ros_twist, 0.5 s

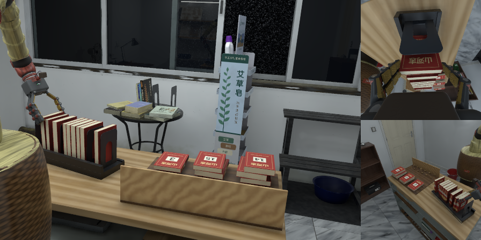R 671 161 180, -15 -56 -82, 95 -30 3, 112. Base. Camera -595 -602 588, 95 15 -27, 17 -98 5

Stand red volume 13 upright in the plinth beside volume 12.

twist: {linear: {x: -0.001, y: 0.000, z: -0.011}, angular: {x: 0.00, y: 0.00, z: 0.00}}
gripper: {position: 0.103}
cmd_vel: {linear: {x: 0.000, y: 0.000}, angular: {z: 0.000}}
